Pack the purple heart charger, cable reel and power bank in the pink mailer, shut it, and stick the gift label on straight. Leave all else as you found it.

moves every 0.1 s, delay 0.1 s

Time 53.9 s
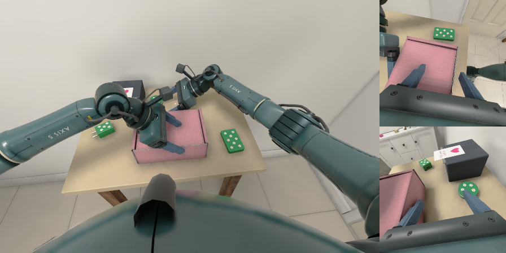C550 R478615369417554490488499599096e562577310 L498605326562577515511510401082e401572279 E492550

hold
R500489507500501500460 L500491499498500500474
R502476513501502499460 L499478500497498498500
R507467509502503499460 L493474505492489490500
R515465499503503499462 L485481509485479481500
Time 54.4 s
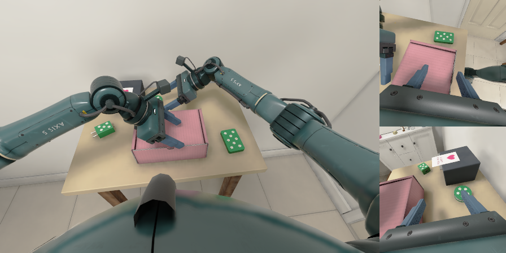C550 R479608372417555492490499599082e562574312 L498599326563576514515506401065e400571279 E492550

R522466488503504499500 L474486514482475477500
R527469479504505500500 L466488519482475476500
R531477473504505500500 L463491521482475476500
R534482470505504499500e550504477 L461493522482474476500
R532489472505503499500 L461496521483475477500
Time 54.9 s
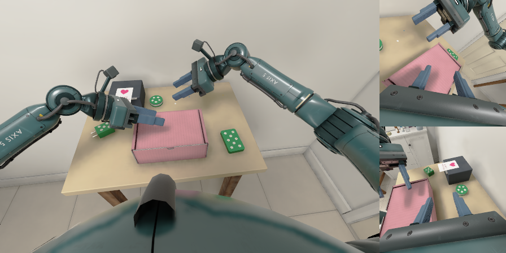C550 R494592363418557504499491600049e586573307 L481592335582550528551459424056e389574264 E492550

R528493476504503500500 L461498521483475477500
R522496482503502500500 L460499522482474477500
R515498488502501500500 L460500523482475477500
R508500494501501500500 L460503523483475476500
L462506521483474477500
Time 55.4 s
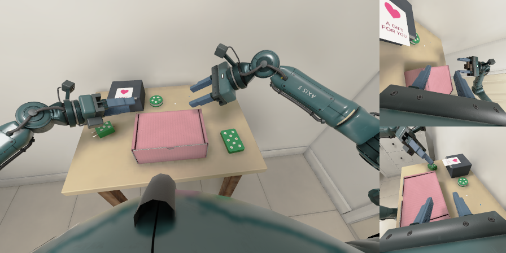C550 R506589353419557512504484599049e604573297 L459591347579528554549417471056e384577250 E492550

R500500500 L465511518482474477500
L470516516483476477500
L476520513484478479500
L481519510486480483500
L485515507490484487500
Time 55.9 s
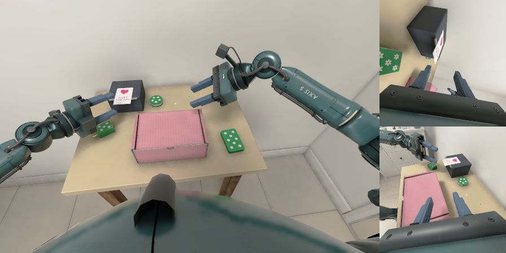C550 R506589353419557513504484599049e605573296 L442599356558520579512402516056e383578243 E492550

L489510505493489490500
L495506502496495495500
hold
L500500500
hold
hold
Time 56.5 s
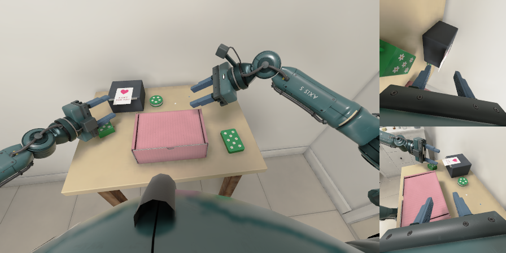C550 R506589353419557512504484599049e604573296 L438603358549521584497403526056e381574244 E492550

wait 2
L505499507
L509498513
L510498516
L510498515
L509498514
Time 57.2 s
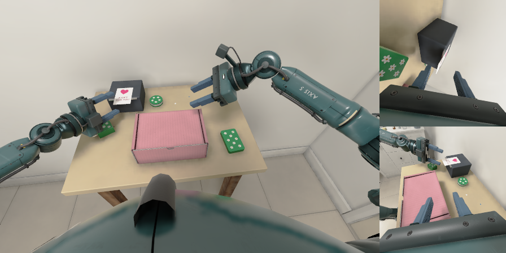C550 R506589353419557512504484599049e604573296 L442602362549521584498403525056e382572250 E492550

L507499511
L504500506
hold
hold
hold
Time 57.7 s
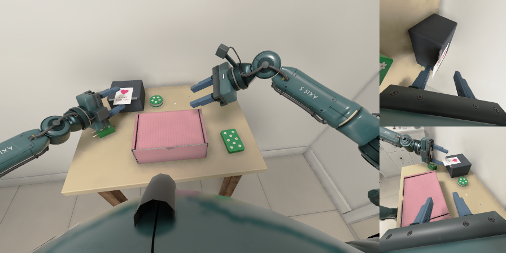C550 R506589353419557512504484599049e604573296 L445602367549521584498403526056e383571256 E492550

hold
L500499500500500500460
L500499500500500500460
L500500500500500500460
L499501500500500500460
L500500500500500500465
hold
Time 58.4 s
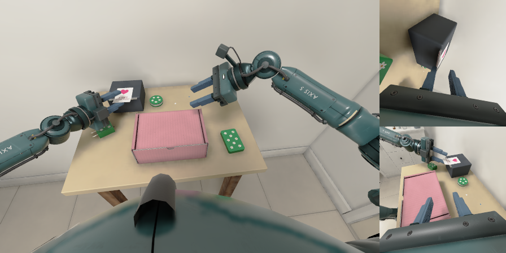C550 R506589353419557512504484599049e604573296 L445602367549521584498403526026e383571256 E492550

L500500500
hold
hold
L499500503500499500500
L502493501
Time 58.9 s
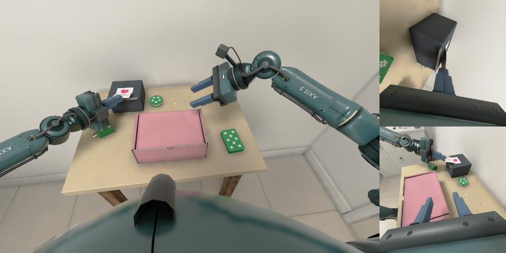C550 R506589353419557513504484599049e604573296 L445602367550521584498403526000e383570256 E492550

L503479498
L510476491
L522483481
L530493475
L532499473
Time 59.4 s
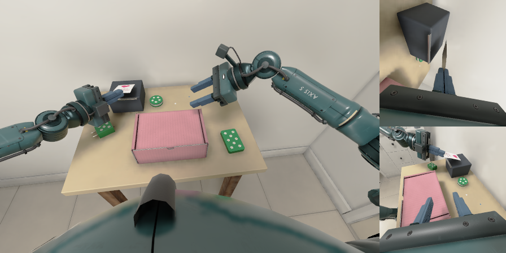C550 R506589353419557512504484599049e604573296 L450593363549521585498403525000e379557260 E492550

L533501472
L533500472500500500500
L534500473
L534501473
R493501499 L533501473
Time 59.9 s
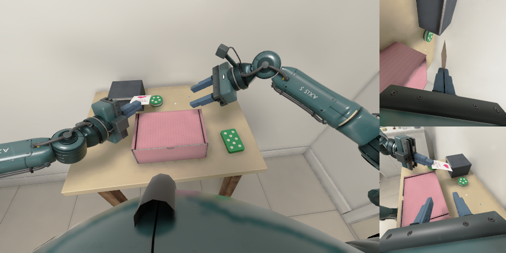C550 R506589353419557512504484599049e604573296 L468593347549521585497403525000e381555264 E492550

R482503498 L533500473
R473505497 L533500473
R469506496 L532501474e517513517
R471505496 L526504479500499500500e516513515
R475503497 L517508486
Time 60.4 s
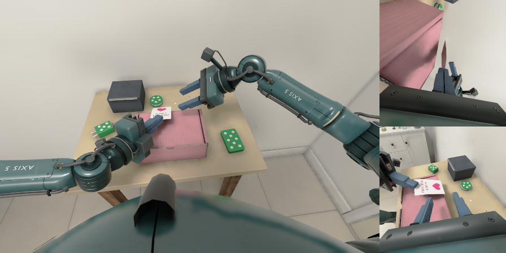C550 R496591351419557512504484599049e598575300 L486593333549521585497403525000e387561271 E492550

R483503498 L508509493
L503505498
hold
hold
hold
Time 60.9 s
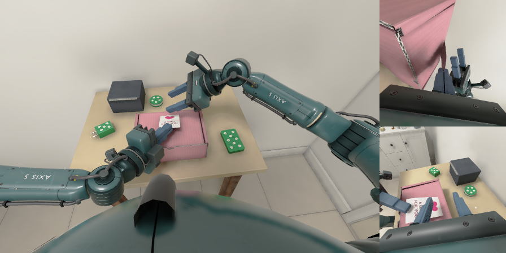C550 R488592351419557513504484599049e593576302 L490596329548521585497403525000e391565274 E492550

hold
R500505500 L499505498
R500510500 L498511496
R500513500 L498513496
R500514500 L498511496
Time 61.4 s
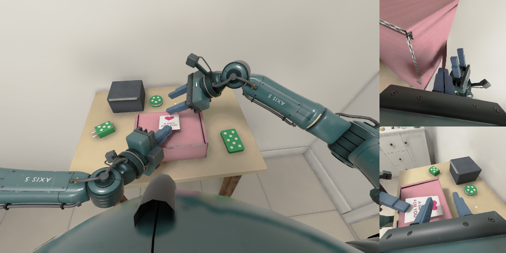C550 R488595351419557513504484599049e593578301 L490599328548521585497403525000e391567272 E492550

R500515500
R500514500
R500512500
R500509500
R500508500
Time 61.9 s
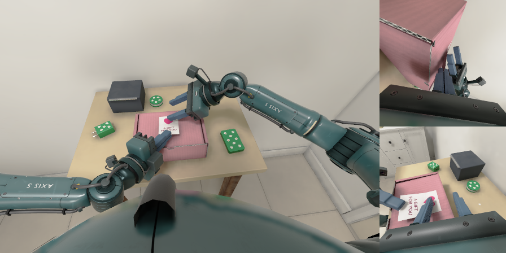C550 R488601351419557513504484599049e593580299 L490601327548521585497403525000e391568271 E492550

R500508500
R501509500 L500501500
hold
hold
hold
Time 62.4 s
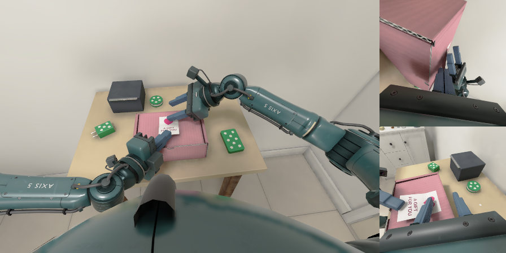C550 R488602351418556512504485599048e592581299 L490601327548521585497403525000e391568272 E492550

hold
L500500500500500500513
hold
hold
hold
L498500498
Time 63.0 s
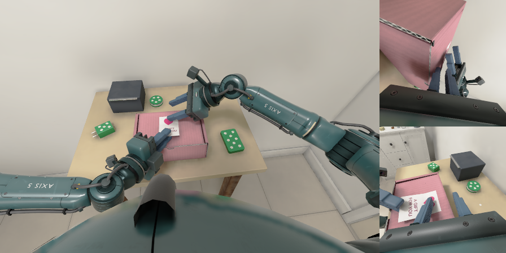C550 R488602351418556512504485599048e592581299 L490601327548521585497403525013e391568272 E492550

L493499494
L485498490
L480496489e482488483
R501505500 L475494490
R501500500 L471493494
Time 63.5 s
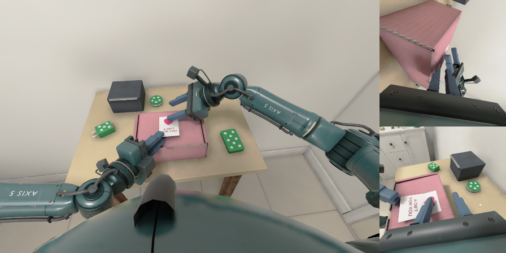C550 R488602351418556512504485599048e593581299 L483599322548521585497403525013e384564264 E492550

R501497492 L468493498
R502497479 L468492501
R503501477 L468494501
R502507488 L469496501
R500509497 L476498501
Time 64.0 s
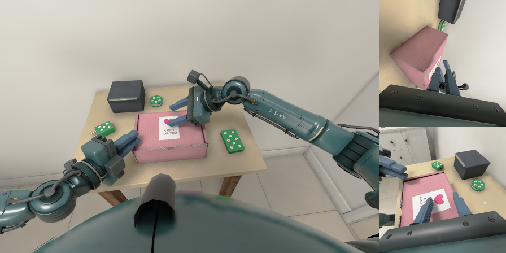C550 R489601344419557513504484599049e596580297 L467596321548521585497403525013e375556250 E492550

R500508500 L489499500
hold
R501509501
R501506501
R501500500
